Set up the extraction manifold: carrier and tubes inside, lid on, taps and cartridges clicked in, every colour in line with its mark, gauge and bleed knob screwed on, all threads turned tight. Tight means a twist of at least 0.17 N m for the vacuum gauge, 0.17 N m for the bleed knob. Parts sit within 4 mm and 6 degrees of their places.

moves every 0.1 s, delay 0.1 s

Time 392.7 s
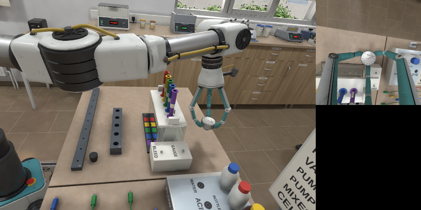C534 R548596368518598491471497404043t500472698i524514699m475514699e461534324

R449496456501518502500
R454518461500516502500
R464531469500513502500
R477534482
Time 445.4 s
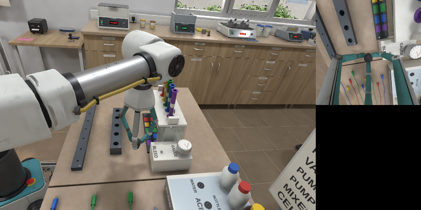C534 R498606349498600500589502454021t500483698i514508699m484509699e440540286

R544500501499483499500
R523511500
R508515499499496498500
R501513499
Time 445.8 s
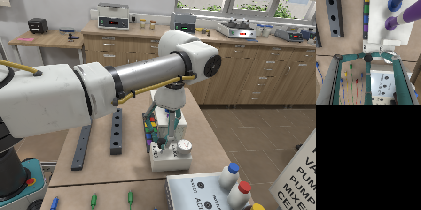C534 R512607350498600499596502471021t500483698i514508699m484509699e445539293

hold
R498503501
hold
hold
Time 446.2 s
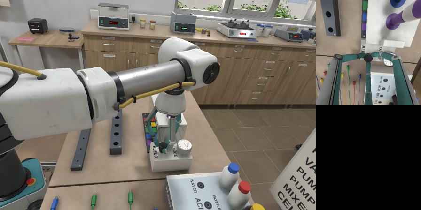C534 R513610349499600498596501472021t500483698i514508699m484509699e445539292

hold
R499499500
R498499500500500499500
R497500500500500498500
R497502501
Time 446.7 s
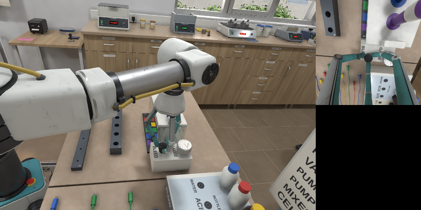C534 R512611349500600498596500472021t500483698i514508699m484509699e445539292

R498504501
R498505501
R498506500
hold
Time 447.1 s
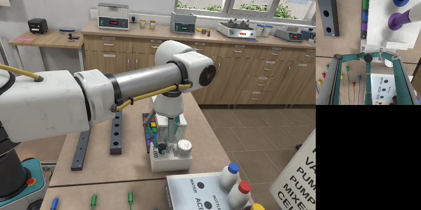C534 R512612350501600498596499472021t500483698i514508699m484509698e444540292

R498498500
R499498500
hold
hold
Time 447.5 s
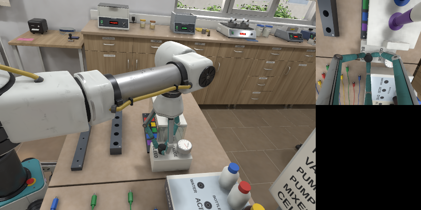C534 R512612350501600499596499472021t500483698i514508699m484509699e444540292

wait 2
R499499500500501499500
R499499500500508499500
R499499500500515500500
R499500500500521500500
R499500500500522500500t500512496i482491493m517490493
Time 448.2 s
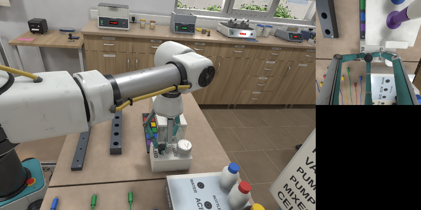C534 R512612350501600499593499462021t500483698i514508699m485509698e444540292

R499499500500516500500t500504499i494497498m506497498
Rt500499500i501500500m499500500
Rt500499500i501501500m499501500
Rt500499500i501501500m498501500
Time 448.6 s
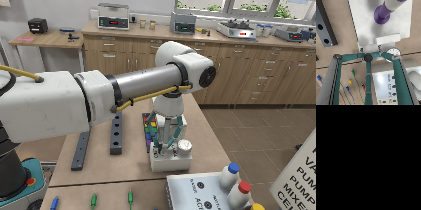C534 R512612350500600499585499447024t500482698i516508699m483510699e444540292

Rt500498500i501501500m498501500
Rt500497500i502502500m498501500
R498499500
Ri503502500
Rt500499500m499500500
Rt500498501m498500501
R499498499504497500500i501501501
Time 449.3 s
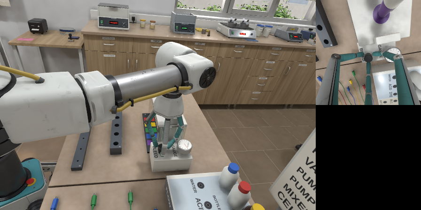C534 R512613349500600498585499447033t500478699i520511699m481512699e444540292

R499498498509494501500i501501500
R499498496512492501500
R499499496514491501500
R500499496514490501500
